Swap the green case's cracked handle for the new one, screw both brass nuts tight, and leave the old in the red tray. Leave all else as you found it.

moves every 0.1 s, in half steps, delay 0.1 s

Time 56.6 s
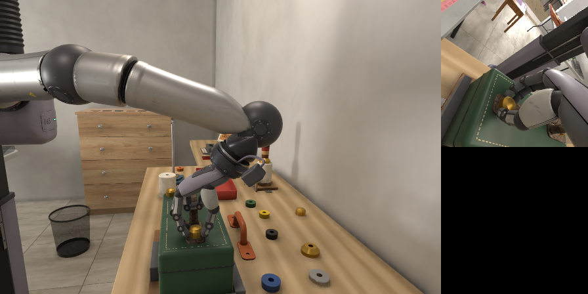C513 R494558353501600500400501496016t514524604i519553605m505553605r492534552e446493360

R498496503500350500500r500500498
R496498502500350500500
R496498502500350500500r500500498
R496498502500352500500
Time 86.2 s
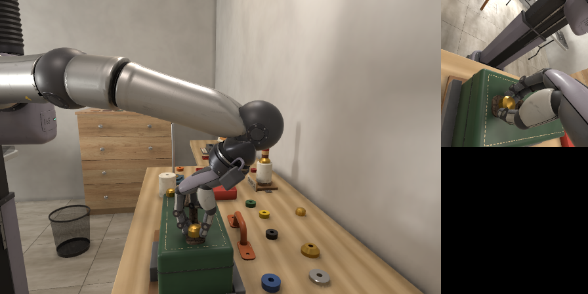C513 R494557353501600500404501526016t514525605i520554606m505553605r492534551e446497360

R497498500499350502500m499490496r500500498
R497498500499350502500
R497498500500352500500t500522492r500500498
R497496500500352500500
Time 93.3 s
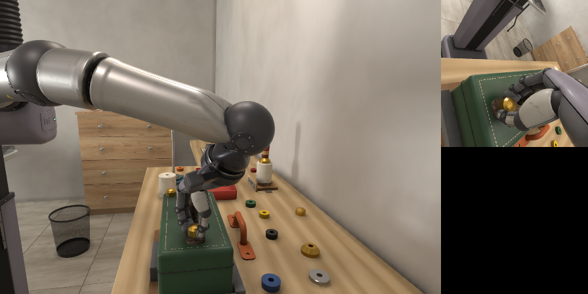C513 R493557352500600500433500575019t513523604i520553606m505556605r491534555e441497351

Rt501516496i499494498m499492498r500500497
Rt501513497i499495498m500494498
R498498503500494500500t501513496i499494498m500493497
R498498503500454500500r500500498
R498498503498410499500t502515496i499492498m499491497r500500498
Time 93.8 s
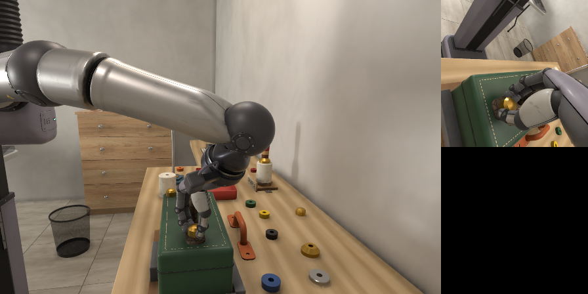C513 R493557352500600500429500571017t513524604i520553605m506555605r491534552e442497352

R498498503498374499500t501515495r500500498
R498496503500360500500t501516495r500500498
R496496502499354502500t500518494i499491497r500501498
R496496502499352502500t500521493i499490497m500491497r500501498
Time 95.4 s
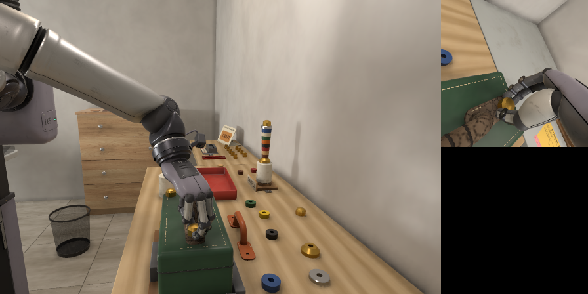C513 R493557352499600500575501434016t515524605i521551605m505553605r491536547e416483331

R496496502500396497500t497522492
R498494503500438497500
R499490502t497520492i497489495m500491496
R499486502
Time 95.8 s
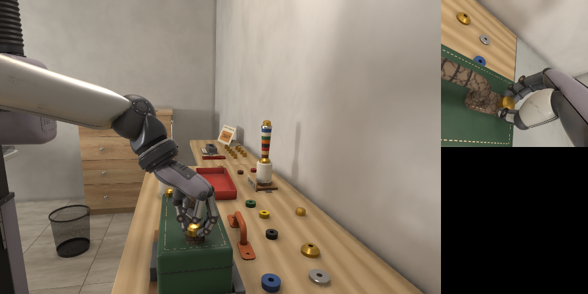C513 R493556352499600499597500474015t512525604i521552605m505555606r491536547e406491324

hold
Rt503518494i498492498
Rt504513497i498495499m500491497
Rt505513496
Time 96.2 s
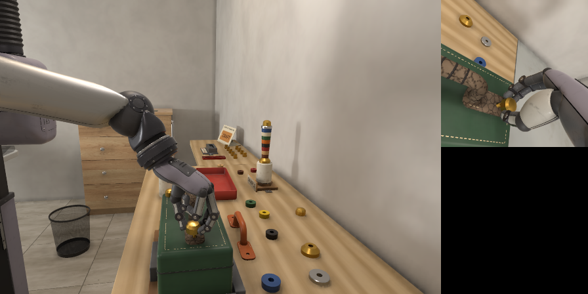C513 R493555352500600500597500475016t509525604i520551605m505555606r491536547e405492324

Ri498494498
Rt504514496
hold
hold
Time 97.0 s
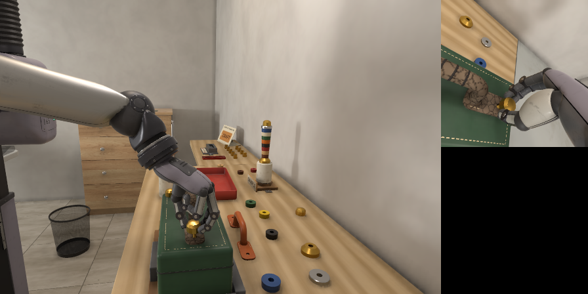C513 R493555352500600500597500475016t512524604i520552605m505555606r491536547e406492324

Rt503517495m500491496
hold
hold
R516498499t502518494
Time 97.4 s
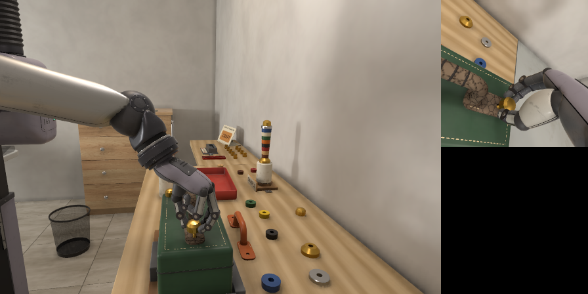C513 R493555352500600500597500475016t513524604i520552605m506554605r491536547e406492324

R529498496
R542498495i498491497m499491496
R547502496t502519493
R544510497
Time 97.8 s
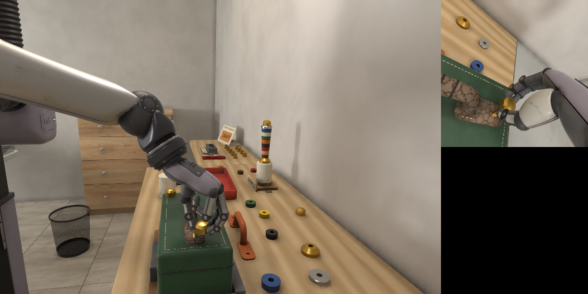C513 R499555351499600500597501475016t513525604i520552605m505554605r491536547e411485328

R534520497t502520493m500490496
R520522499t502519493i498490497
R510518500
hold
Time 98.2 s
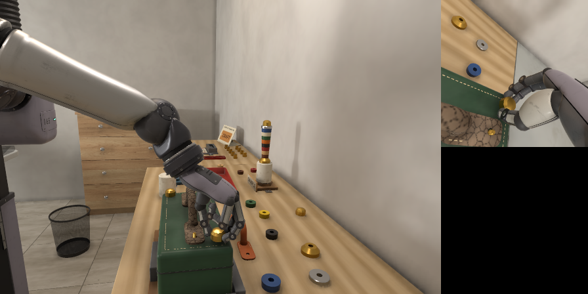C513 R503559351499600500597501475016t513525604i521552605m505554605r491536547e417483331

Rt502514496i498492498m500493497
R499500502
hold
Ri498492497
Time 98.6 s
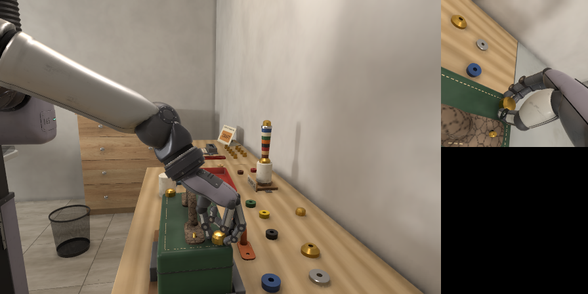C513 R504559351500600500597500475016t513524604i520552606m505554605r491536547e417483331

hold
hold
hold
R497500500t502516495
Rt502517495
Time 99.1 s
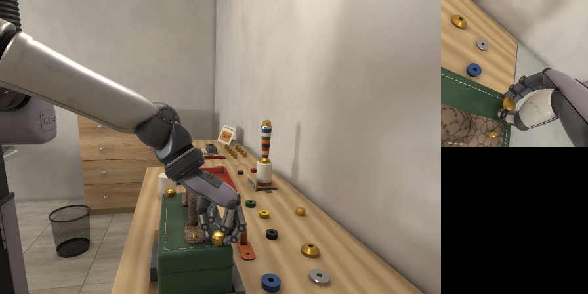C513 R504559351500600500597500475016t513524604i520552605m505554605r491536547e417483331

Rm500492497
Rt501517494i498492497
Rt501518494i498491497
hold
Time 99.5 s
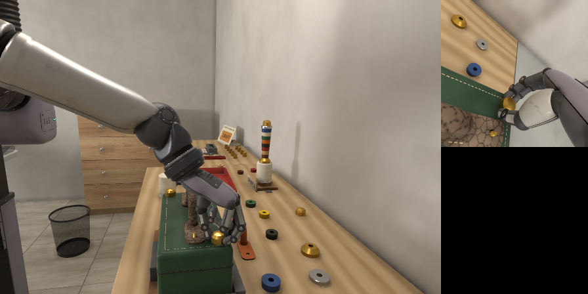C513 R503559350500600500597500475016t513524604i519552605m506554605r491536547e417484331

hold
Rt501509498i499495499m500496499
R499498502t501500500i501500500m500499500
R499496502t500498500i500501500m500501500
R499492502t500498500i500503500m500503500
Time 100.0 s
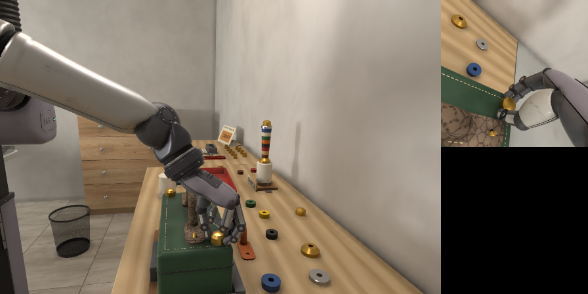C513 R503559350500600500597500475019t514522605i520553605m506555605r491536547e417484331

R499478502500498500500t500497500i499504500m500504500
R499460502500494500500t500493500i500509500m500508500r500499502
R498434503500486500500t499494500m500506500r500498505e470500484
R493416510500478500500r500498506
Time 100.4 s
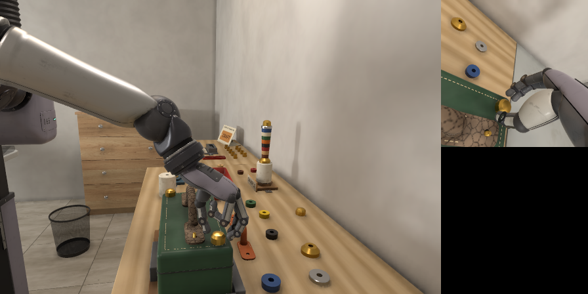C513 R503554350499600500597501477032t513517605i520561605m506562605r491535549e415483330

R480418532501472498500i500502500
R464434558500468500500r500500503
R450460582500468500500r500500502
R443482595500468500500e477528484
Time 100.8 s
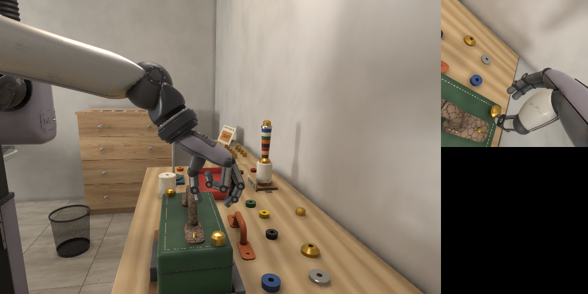C513 R499543358500600500600500494035t513515605i520563605m506563605r491534554e409484327

R441500595500468500500e483536486
R446512587500468500500r500500501e489538488
R461526563500472500500e496532492
R477540540500480500500
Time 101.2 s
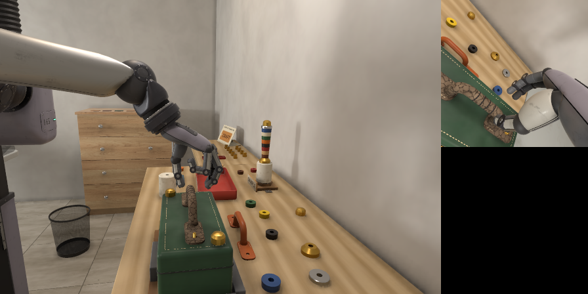C513 R491544371500600500599500511035t513515605i520563605m506563605r491534555e407490325

R489540519500488500500
R496532509
hold
hold
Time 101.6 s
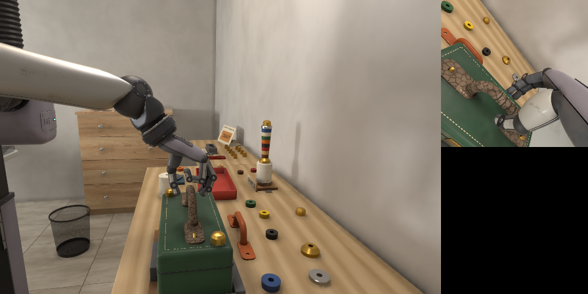C513 R489550374500600500599500517035t513515605i520563605m506563605r491534556e408491325

hold
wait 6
Rt500505500i500495500m500495500
hold
Rt500505500i500495500m500495500
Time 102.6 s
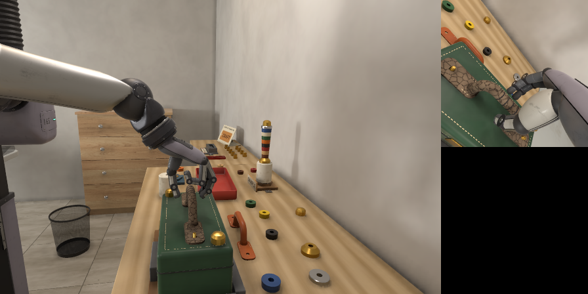C513 R489550374500600500599500517031t513517605i520561605m506561605r491534556e408491325

Rt500505500i500494500m500495500
Rt500505500i500495500m500495500
Rt500505500i500494500m500495500
Rt500504500i500494500m500495500
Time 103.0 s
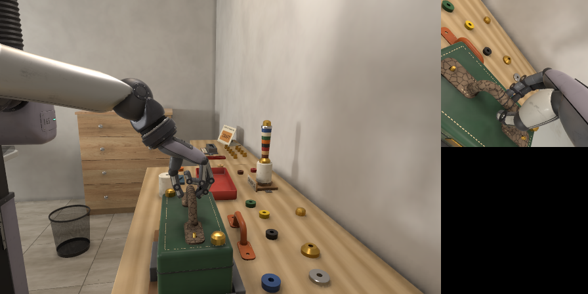C513 R489550374500600500599500517018t513523605i520554606m506555605r491534556e408491325

Rt500505500i500494500m500495500
Rt500501500i500499500m500495500
Rt500503499i500497499m499499499
Rt500509497i499494498m499497498r500500498
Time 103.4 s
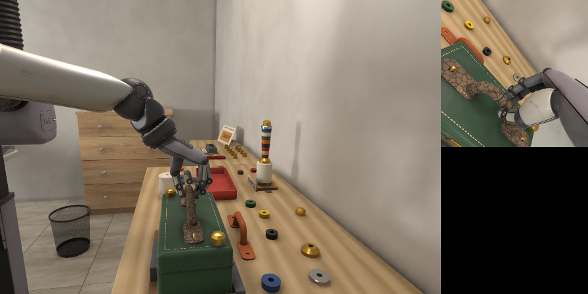C513 R489550374500600500599500517013t513525605i520551606m506551606r491534556e408491325

Rt501515495i499492497m499495497
R500496503t501516495m500494497r500500497
R500490503i498492497m500493497
R500480503r500500498
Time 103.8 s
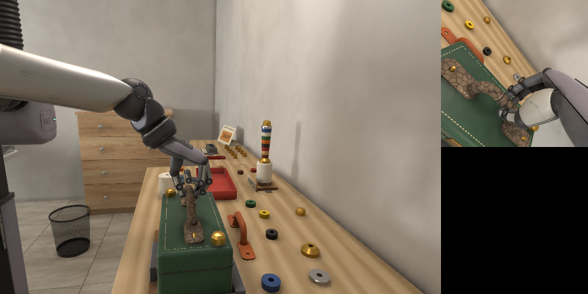C513 R489550374500600500599500516011t513526604i520550605m505550605r491534553e408491325

R499470502r500500498
R499462502r500500498
R499456502
R499454502r500501498
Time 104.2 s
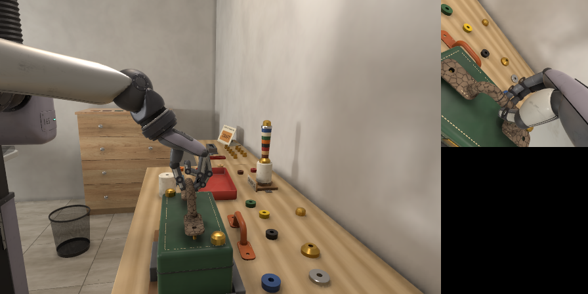C513 R489545374500600500599500516011t513526604i519550605m505550605r491534551e407490325

R499454502
R499460502
Rm499494498r500501498e498504499
hold
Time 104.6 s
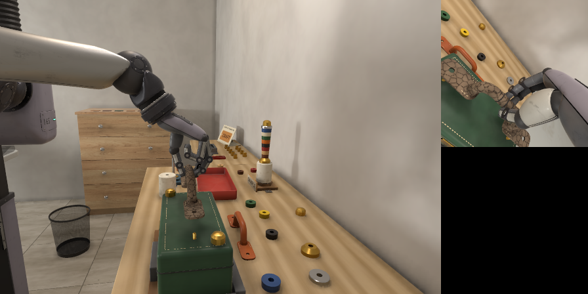C513 R489538374500600500599500516011t512526604i519550605m505550605r491535549e406490324

hold
hold
hold
B501500500
B508500500
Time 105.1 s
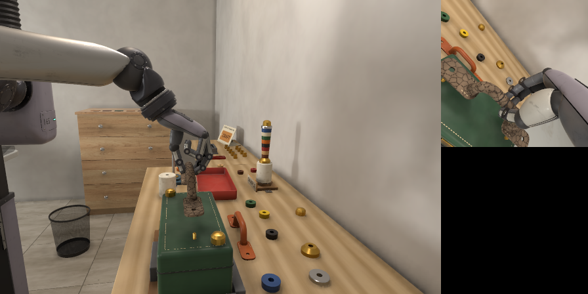C513 R489538374500600500599500516011t512526604i519550605m505550605r491536547e406490324

B522500500
B537500500
B549500501
B556500501
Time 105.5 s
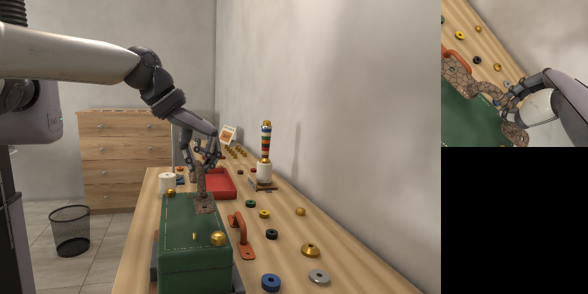C513 R500538375500600500599500516011t512526604i519550605m505550605r491536547e420490327

B557500501
B552500500
B543500500
B530500500
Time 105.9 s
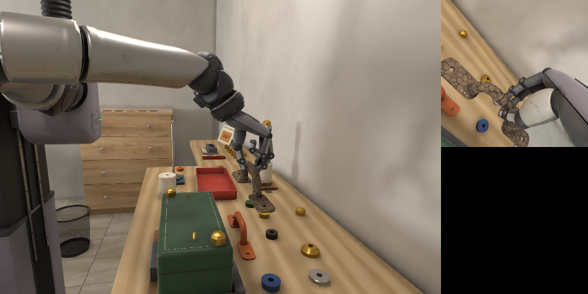C513 R524538380500600500599500517011t512526604i519550605m505550605r491536547e442490330

B515500500
hold
hold
hold
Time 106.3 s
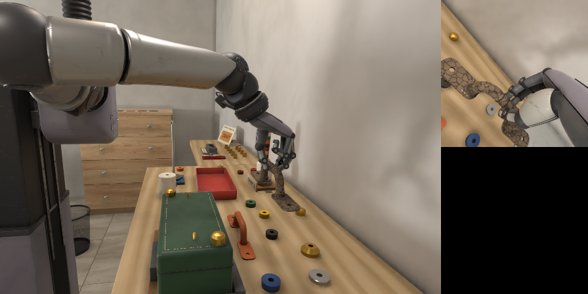C513 R529538380500600500599500517011t512526604i519550605m505550605r491536547e446491331

hold
hold
hold
hold
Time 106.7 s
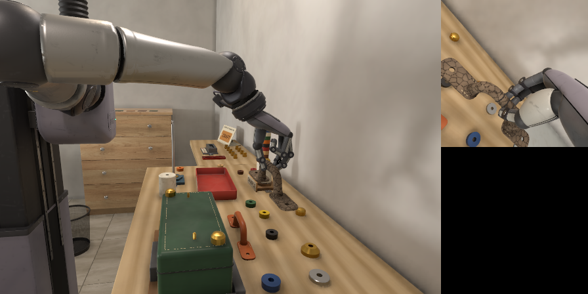C513 R529538380500600500599500517011t512526604i519550605m505550605r491536547e446490331

R493498524
R489498551500502500500
R482498585
R475498612500504500500
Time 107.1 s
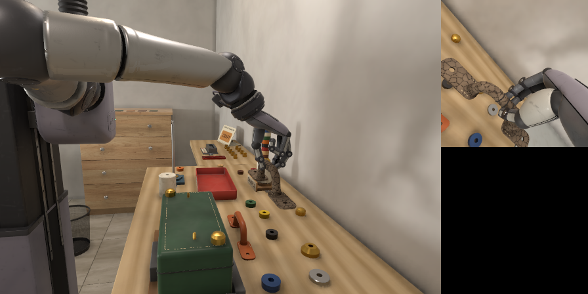C513 R528538385500600500599500516011t512526604i519550605m505550605r491536547e448486333

R471498629
R467500638500504500500
R466500642
R465500644e574436596
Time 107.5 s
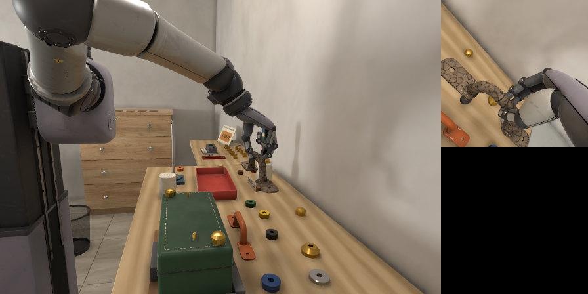C513 R524538405500600499599500514011t512527604i519550605m505550605r491536547e459472344

R465500644500504500500
R466500642
R466500642503504500500
R466498642
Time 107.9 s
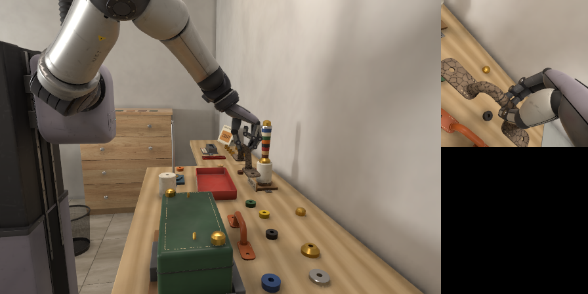C513 R519538427500600499599500512011t512527604i519550605m505550605r491536547e471463362

R465498644503502500500
R465498644500502500500
R465500644500504500500e532494635
R465500644
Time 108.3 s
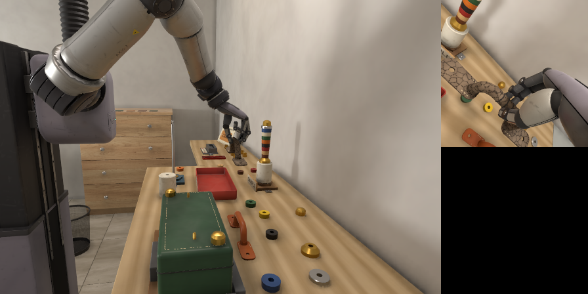C513 R514538450500600500599500511011t512527604i519550605m505550605r491536547e478460384

R465500644
R466504642502502501500
R465520637
R468540629500502500500
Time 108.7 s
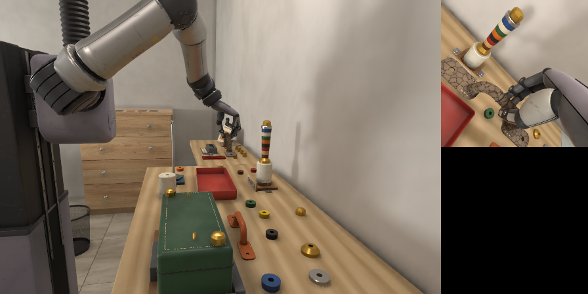C513 R509538473500600500600500509011t512527604i519550605m505550605r491536547e480462406

R474570606501502498500
R479592583
R486602551
R492596529
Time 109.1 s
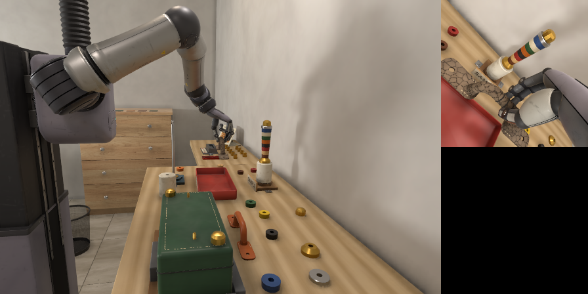C513 R505550491500600499600500508011t512527604i519550605m505550605r491536547e480471423

R496580512
R498562503
R498538499
R498518499
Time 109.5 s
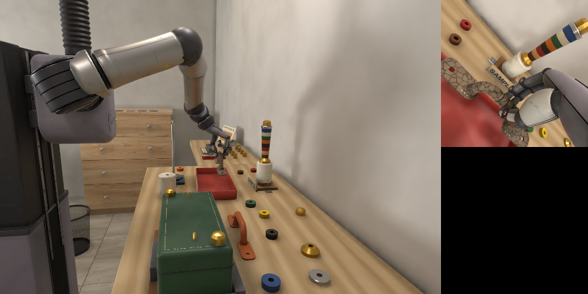C513 R505563493500600500600500508011t512527604i519550605m505550605r491536547e481478427

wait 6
R498500499
hold
hold
R498498499
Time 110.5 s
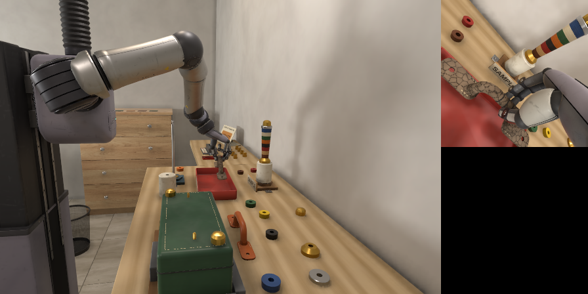C513 R505564493500600500600500508011t512527604i519550605m505550605r491536547e481478427

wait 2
R498514499
R500530497
R501548496
R505558493e512546504
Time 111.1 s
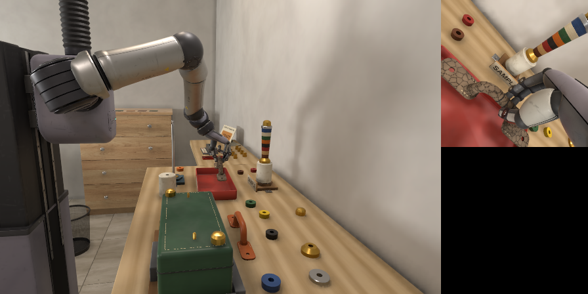C513 R505567492500600500600500508011t512527604i519550605m505550605r491536547e481480428

R505562493e518560498
R505558493
R503544495
R502530497
